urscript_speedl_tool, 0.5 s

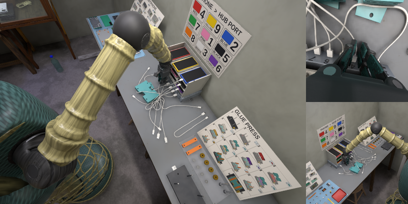R 159 909 685, 7 100 3, -42 0 91, 15. Base. Camera 943, 9 87 48, 100 -10 0

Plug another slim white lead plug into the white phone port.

speedl(in_tool([0.010, 0.000, -0.013, 0.00, 0.00, 0.00]), a=5)
rq_move(198)
set_base([0.000, 0.000, 0.000])
